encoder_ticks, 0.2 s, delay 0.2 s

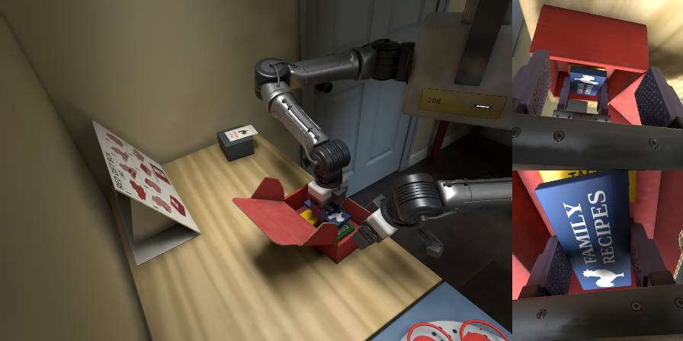R joints 95 49 -109 108 89 -75 -7, 496 -248 75, 0 0 -100, -91 41 0, 57. L joints 83 3 -87 66 103 -74 -54, 559 -116 116, -18 -39 -91, 91 -41 0, 84. Torso joints 395. Base. Camera 1076 -63 694, -65 -45 -62, -50 86 -10
3129,2608,806,3278,3055,1200,1968,57,2992,2087,1058,2803,3218,1202,1429,84,395,0,0,2048

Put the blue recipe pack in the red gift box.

3086,2600,797,3264,3018,1232,1974,54,2992,2088,1058,2803,3218,1202,1429,84,396,0,0,2048
